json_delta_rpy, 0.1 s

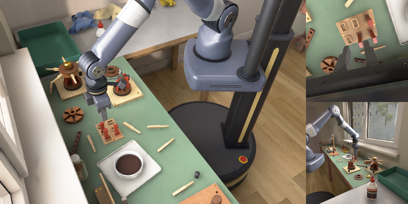R 491 322 101, 0 0 -100, -45 89 0, 30. Base. Camera 302 968 833, 1 -70 -72, -100 -2 1

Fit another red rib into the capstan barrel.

{"arm": {"position": {"x": -0.4, "y": 2.0, "z": -2.7}, "rotation": {"roll": -0.2, "pitch": 0.1, "yaw": 0.5}}}
